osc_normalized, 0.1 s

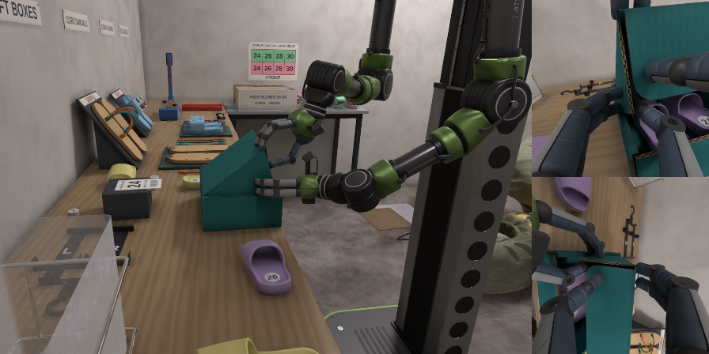R 486 78 187, 82 24 -52, 50 15 86, 44, tips 0 -32 145, 12 29 146, -12 29 147. L 507 106 112, 99 -17 -2, -17 -96 -22, 2, tips 0 15 145, 12 -4 146, -12 -4 144. Base. Camera 649 943 428, -17 -93 -33, -98 17 2

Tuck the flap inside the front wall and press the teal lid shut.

[0.000, 0.000, 0.000, 0.000, 0.000, 0.000, 0.26, 0.000, 0.000, 0.000, 0.000, 0.000, 0.000, 0.000, 0.000, 0.000, 0.000, 0.000, 0.000, 0.000, 0.000, 0.000, 1.00, 0.000, 0.000, 0.000, 0.000, 0.000, 0.000, 0.000, 0.000, 0.000, 0.000, 0.000, 0.000]
